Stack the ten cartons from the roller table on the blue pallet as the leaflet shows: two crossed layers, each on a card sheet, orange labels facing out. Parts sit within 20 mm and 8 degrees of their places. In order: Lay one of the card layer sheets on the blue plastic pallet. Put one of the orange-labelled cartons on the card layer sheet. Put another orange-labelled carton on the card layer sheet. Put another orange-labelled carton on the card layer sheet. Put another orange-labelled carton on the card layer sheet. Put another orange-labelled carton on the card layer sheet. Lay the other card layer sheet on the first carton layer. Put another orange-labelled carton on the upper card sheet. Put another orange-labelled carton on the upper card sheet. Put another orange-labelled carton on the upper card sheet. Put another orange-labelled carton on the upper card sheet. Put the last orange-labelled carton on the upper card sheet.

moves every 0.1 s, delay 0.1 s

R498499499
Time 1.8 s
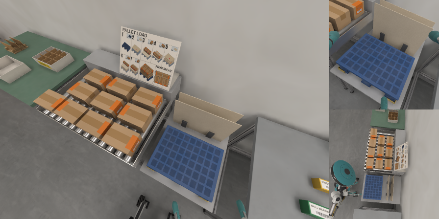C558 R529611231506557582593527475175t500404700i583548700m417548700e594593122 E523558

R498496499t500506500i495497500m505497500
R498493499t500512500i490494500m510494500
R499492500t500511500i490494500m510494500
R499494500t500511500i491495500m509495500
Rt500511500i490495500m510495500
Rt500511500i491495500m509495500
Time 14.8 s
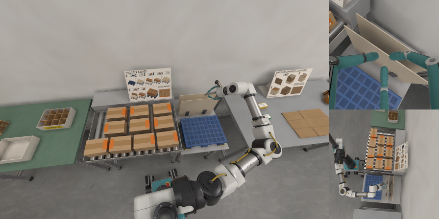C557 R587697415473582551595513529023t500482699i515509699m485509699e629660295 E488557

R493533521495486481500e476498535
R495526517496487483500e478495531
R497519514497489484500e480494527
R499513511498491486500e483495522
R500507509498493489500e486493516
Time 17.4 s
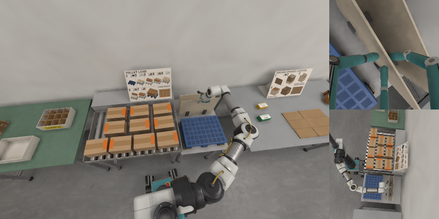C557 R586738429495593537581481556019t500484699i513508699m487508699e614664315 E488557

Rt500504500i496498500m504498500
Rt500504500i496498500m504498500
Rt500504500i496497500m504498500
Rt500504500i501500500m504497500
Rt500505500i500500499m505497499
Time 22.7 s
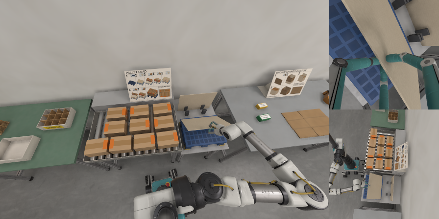C557 R595736353494586551579473555000t500495699i508505699m496502699e641652241 E488557

R502535472503501501500e497498478
R502535475e498501483
R501536477501501501500
R501537480
R501537481499501500500t500509497i486493496m509495495
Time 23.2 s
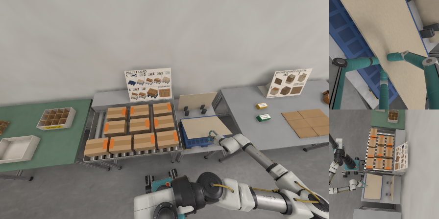C557 R596750344494583555580471553002t500494699i512506699m497501699e640651234 E488557

R501535484498501500500t500507497i488494497m507497496
R500533487498501500500e502506508
R500531490e502509509
R500530492498501500500
R500528493
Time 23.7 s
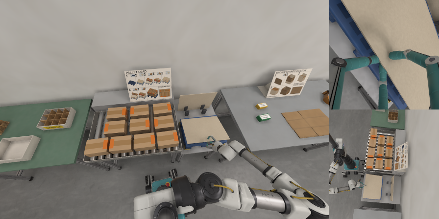C557 R597765338494583556580471552008t500491700i517508699m495500699e640654235 E488557

R499525494
R499516496
R499508497
hold
hold
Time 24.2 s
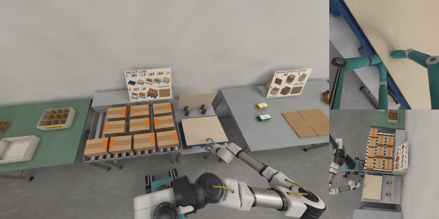C557 R597773336494583556581471551011t500491700i519510700m495500699e641657237 E488557

hold
Rm508498497
Rt500501498i488494497m501502499
Rt500486500i500501499m487510501
Rt500477500i509506499m478516501
Rt500478500i511508499m478516500
Rt500489500i509506500m488508500
Rt500498500i503502500m496502500
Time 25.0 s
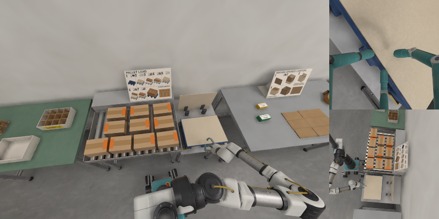C557 R597774336494584555581472552052t500467700i528516699m472516700e641657238 E488557

hold
Rt500497500i503502500m498501500
R499498496t500491500i507504500m493504500
R499497493t500486500i512507500m489507500
R500494491t500487500i512507500m488507500
R500491492t500492500
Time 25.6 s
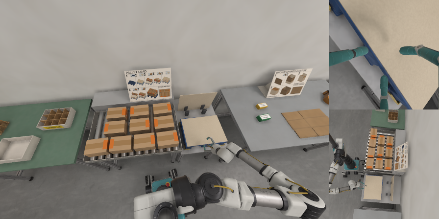C557 R597773334494584554581472552077t500454700i539522699m461522700e641656236 E488557

R500487493
R499486493
R499489496
hold
hold
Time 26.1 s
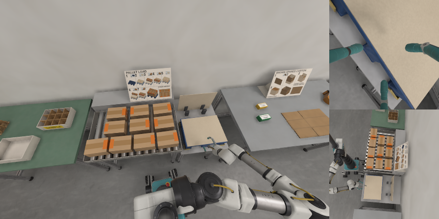C557 R598769332494584554581472552089t500449700i544525699m456525700e640653232 E488557

hold
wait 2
R498500499
R498501500
hold
hold
